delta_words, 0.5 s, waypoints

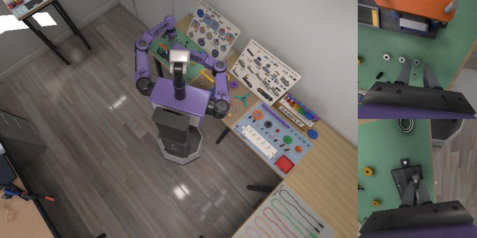R -55 1329 882, 0 100 0, -74 0 -68, 13. L -111 1333 1139, 0 100 0, -68 0 74, 33. Base. Camera 1374, -3 95 31, 100 4 0

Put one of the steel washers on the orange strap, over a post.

R down 1 tipaway 0 open 15 L right 1 down 21 near 1 cw 1 B500500501
